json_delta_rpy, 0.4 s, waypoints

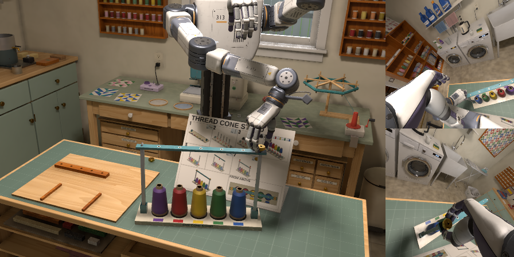R 666 -19 292, 0 0 -100, 42 -91 0, 28, tips 15 26 124, 24 69 126, 7 68 125, -10 42 57, -22 42 51. L 558 -96 635, 0 0 -100, -100 0 0, 96, tips 15 12 123, 21 -106 124, 4 -106 125, -13 -107 122, -28 -104 102. Base. Camera 1734 -419 840, -90 15 -40, 16 99 2

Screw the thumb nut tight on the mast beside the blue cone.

{"right": {"position": {"x": 0.3, "y": -1.1, "z": 0.0}, "rotation": {"roll": 0.0, "pitch": 0.0, "yaw": 44.2}, "grip": 0.32, "thumb": {"thumb_x": -0.1, "thumb_y": -1.6, "thumb_z": 0.0}, "index": {"index_x": 0.0, "index_y": 0.3, "index_z": 0.0}, "middle": {"middle_x": 0.0, "middle_y": 1.7, "middle_z": 0.0}, "ring": {"ring_x": 0.1, "ring_y": -1.5, "ring_z": 6.0}, "little": {"little_x": 0.5, "little_y": -1.7, "little_z": 4.7}}, "left": {"position": {"x": -0.2, "y": -0.4, "z": 0.0}}, "base": {"forward": 0.0, "left": 0.1, "turn_left": 0.0}}
